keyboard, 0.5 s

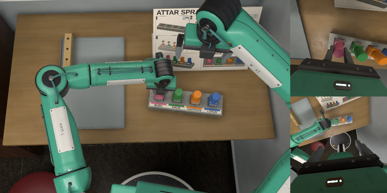R 148 783 375, -1 100 0, 99 1 -11, 110. L 60 1252 442, 0 100 -1, 100 0 -9, 33. Base. Camera 1344, 0 95 32, 100 0 0

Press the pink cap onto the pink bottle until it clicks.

L> f3 x11
